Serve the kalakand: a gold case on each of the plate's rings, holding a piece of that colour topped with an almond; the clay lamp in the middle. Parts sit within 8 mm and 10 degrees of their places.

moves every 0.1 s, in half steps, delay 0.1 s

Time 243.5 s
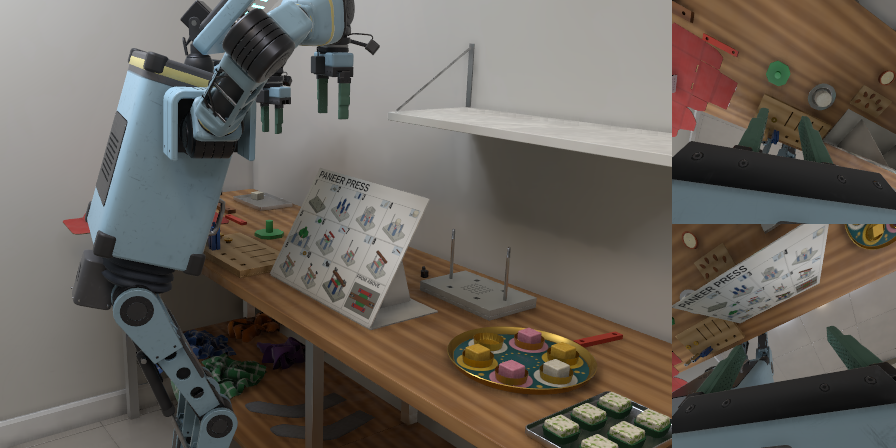C514 R499537646501600500537500407110e467501578 L454566784500600500576500435042e401532836

B498527506
B498525506
B498523505
B499522505
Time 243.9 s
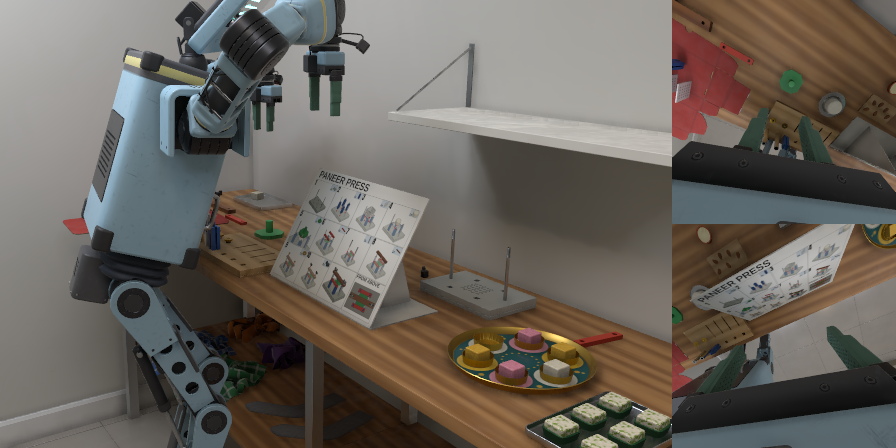C514 R494537658501600500539500408110e464501589 L447566795500600500577500436042e393532846

B499521505
B499520505
B499518504
B499516503
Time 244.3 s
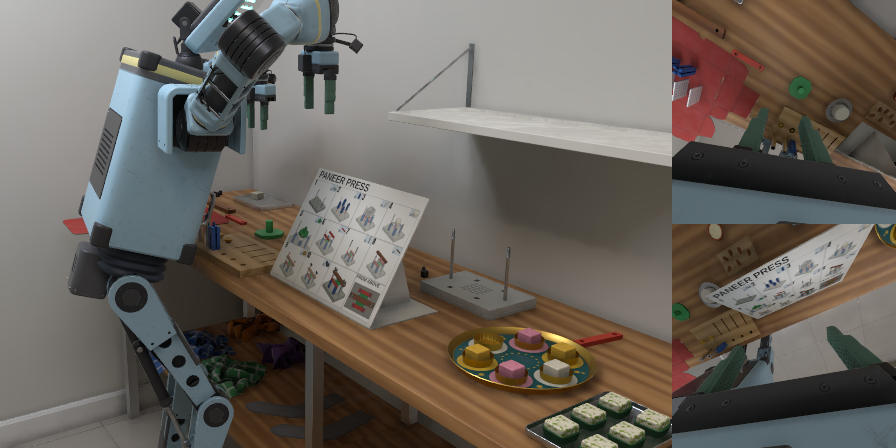C514 R491537669501600500540499409110e461501598 L441566804500600500578500437042e387532854

B499515503
B499514503
B499512503
B499510503
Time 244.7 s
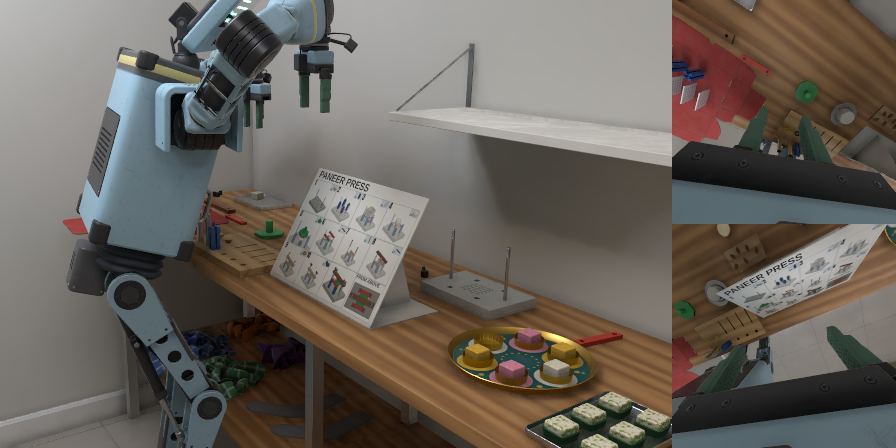C514 R489537674501600500541500409110e460501604 L438566809500600500579500438042e383532859

B499508502
B500507501
B500505501
B500504501
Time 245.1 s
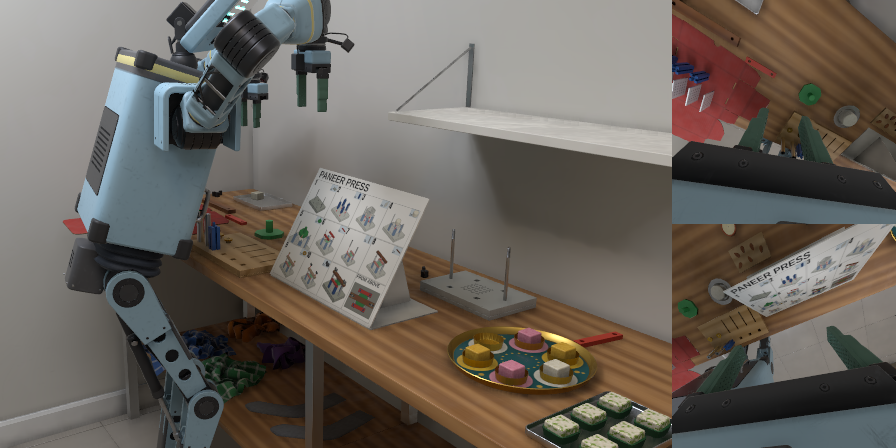C514 R487537677501600500542500409110e459501607 L436566813500600500579500439042e381532862

hold
hold
hold
L505508510500500500503
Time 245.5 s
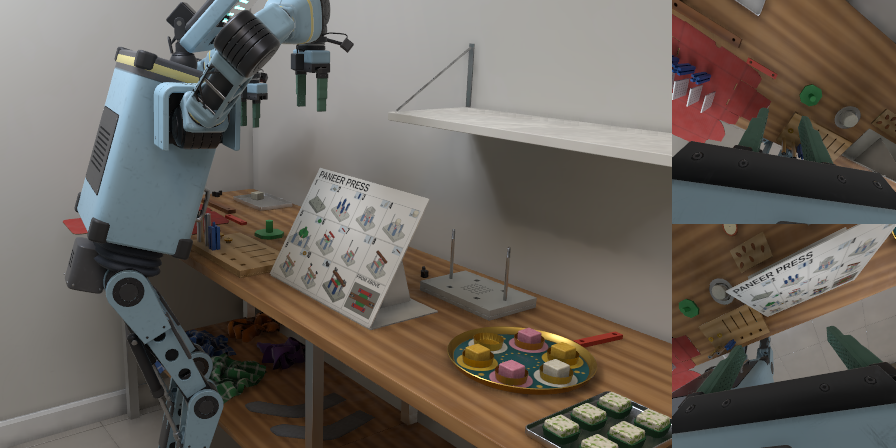C514 R487537678501600500542500409110e458501608 L436566813500600500579500439042e381532863

L510516526
L520530550
L529544572500502500500
L534554584
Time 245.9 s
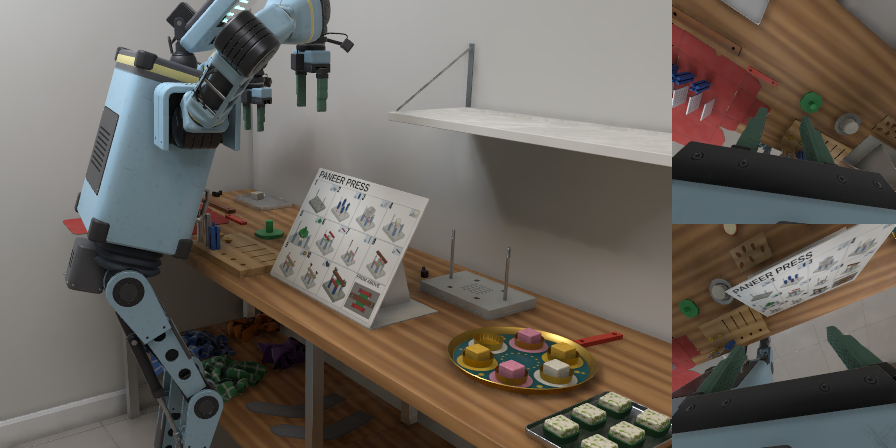C514 R487537678501600500542500409110e458501608 L441574826500600500578500438045e377537864

L533558593
L530560596
L525562598501502498500
L519564598
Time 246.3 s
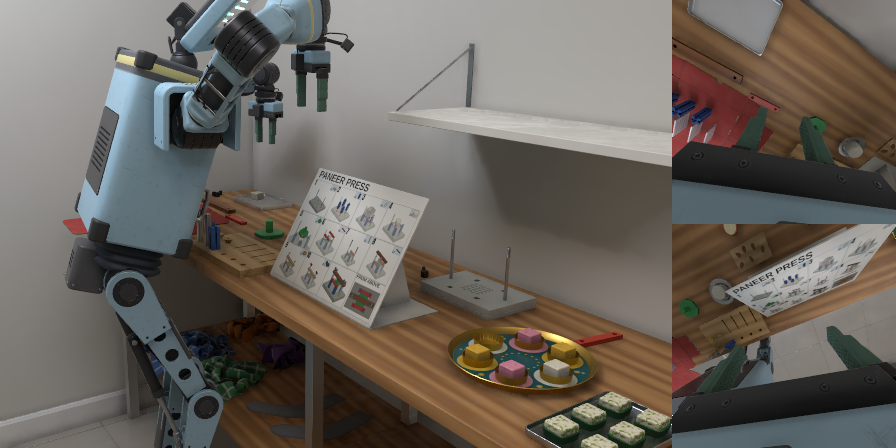C514 R487537678501600500542500409110e458501608 L446586844500600500578500437045e373543865

L510564600500502500500e483514501
L502564599500502500500
L496564599
L486566596501502498500
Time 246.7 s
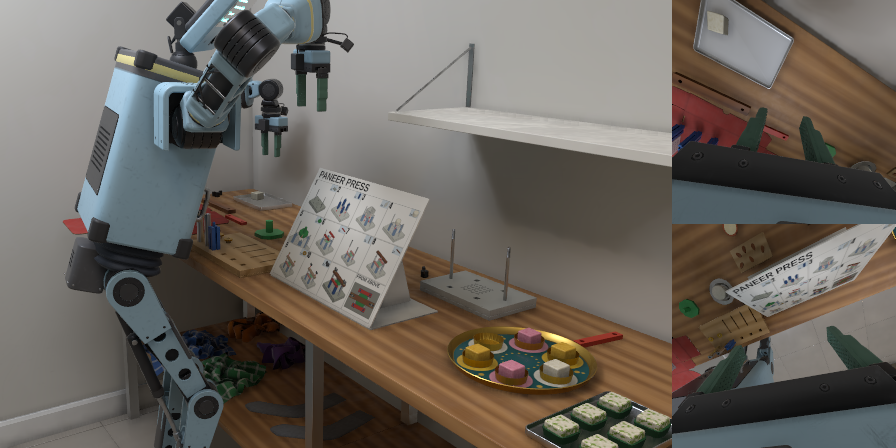C514 R487537678501600500542500409110e458501608 L446601866499600499577500436045e369547865

L479564598
L470562595
L464562593
L460562592501502498500
